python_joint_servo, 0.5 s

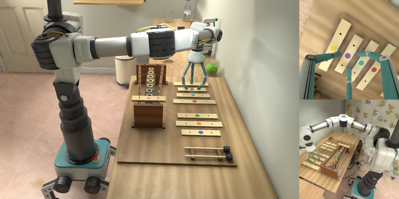R joints 105 6 -108 62 -75 79 -36, 629 90 47, 0 0 -100, -2 -100 0, 55, tips 0 -34 199, 29 17 200, -29 17 200. Torso joints 252. Base. Camera 433 -977 699, -2 82 -57, 100 3 0
arm.servo_j([1.832, 0.105, -1.879, 1.081, -1.315, 1.373, -0.622])
arm.gripper.move(0.055)
arm.move_thumb(0.000, -0.034, 0.199)
arm.move_index(0.029, 0.017, 0.200)
arm.move_middle(-0.029, 0.017, 0.200)
torso.move(0.252)
base.move(0.000, 0.000, 0.000)

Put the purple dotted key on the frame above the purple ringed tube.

arm.servo_j([1.799, 0.096, -1.895, 1.066, -1.335, 1.349, -0.633])
arm.move_thumb(0.000, -0.035, 0.199)
arm.move_middle(-0.030, 0.017, 0.200)
